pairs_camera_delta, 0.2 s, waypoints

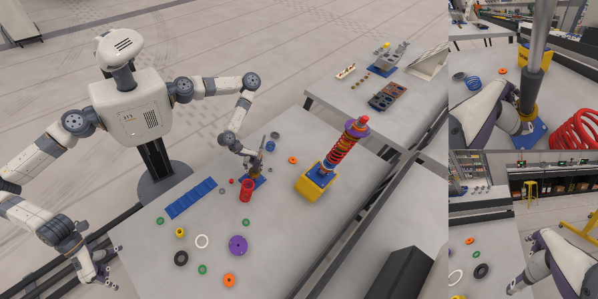R -356 391 685, 57 40 72, 19 79 -59, 72, tips 15 -12 123, 15 106 124, 6 43 74, -10 40 66, -21 39 60. L 153 108 1043, 21 94 25, -93 27 -23, 35, tips 15 -12 124, 15 -80 125, 6 -44 72, -10 -40 64, -21 -39 58. Base. Camera 987, 3 -60 -80

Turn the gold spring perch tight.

R: position x=+0 y=+1 z=+0 grip=-1 thumb thumb_x=+0 thumb_y=+0 thumb_z=+0 index index_x=+0 index_y=+0 index_z=+0 middle middle_x=+0 middle_y=+0 middle_z=-1 ring ring_x=+0 ring_y=+0 ring_z=+0 little little_x=+1 little_y=+0 little_z=+1 | L: position x=+1 y=+1 z=+1 rotation rx=-0.2 ry=+14.8 rz=+19.8 grip=-15 thumb thumb_x=+2 thumb_y=-24 thumb_z=-4 index index_x=+2 index_y=+25 index_z=-5 middle middle_x=+0 middle_y=+0 middle_z=-5 ring ring_x=+0 ring_y=+0 ring_z=-4 little little_x=+1 little_y=-1 little_z=-3 | base forward=+0 left=+0 turn_left=+0.0
